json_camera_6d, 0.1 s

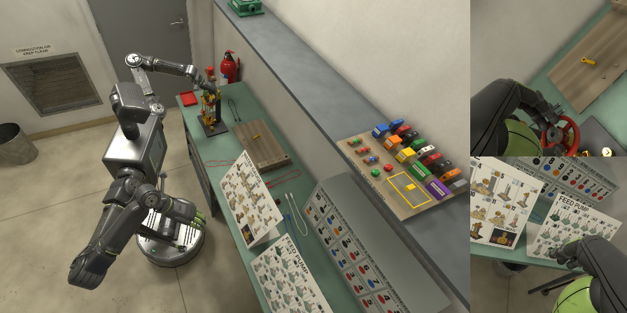R -181 240 948, -5 60 80, 100 7 0, 96, tips 15 -12 123, 21 106 124, 4 106 125, -13 107 122, -28 104 102. L -149 -343 1503, -6 59 80, -98 14 -17, 24, tips 15 -28 125, 24 -66 126, 6 -66 125, -10 -41 66, -21 -39 60. Base. Camera 2114, 4 -60 -80
{"right": {"position": [-0.181, 0.240, 0.948], "rotation": [0.058, -0.793, 0.606, 0.997, 0.075, 0.002], "gripper": 0.096, "thumb": [0.015, -0.012, 0.123], "index": [0.021, 0.106, 0.124], "middle": [0.004, 0.106, 0.125], "ring": [-0.013, 0.107, 0.122], "little": [-0.028, 0.104, 0.102]}, "left": {"position": [-0.149, -0.343, 1.503], "rotation": [0.210, 0.793, -0.572, -0.976, 0.137, -0.169], "gripper": 0.024, "thumb": [0.015, -0.028, 0.125], "index": [0.024, -0.066, 0.126], "middle": [0.006, -0.066, 0.125], "ring": [-0.010, -0.041, 0.066], "little": [-0.021, -0.039, 0.060]}, "base": [0.000, 0.000, 0.000]}

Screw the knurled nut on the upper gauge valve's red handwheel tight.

{"right": {"position": [-0.180, 0.240, 0.947], "rotation": [0.058, -0.793, 0.606, 0.997, 0.075, 0.002], "gripper": 0.096, "thumb": [0.015, -0.012, 0.123], "index": [0.021, 0.106, 0.124], "middle": [0.004, 0.106, 0.125], "ring": [-0.013, 0.107, 0.122], "little": [-0.028, 0.104, 0.102]}, "left": {"position": [-0.148, -0.343, 1.503], "rotation": [0.524, 0.700, -0.485, -0.850, 0.392, -0.353], "gripper": 0.024, "thumb": [0.015, -0.027, 0.125], "index": [0.024, -0.066, 0.126], "middle": [0.006, -0.066, 0.125], "ring": [-0.010, -0.040, 0.065], "little": [-0.021, -0.039, 0.059]}, "base": [0.000, 0.000, 0.000]}
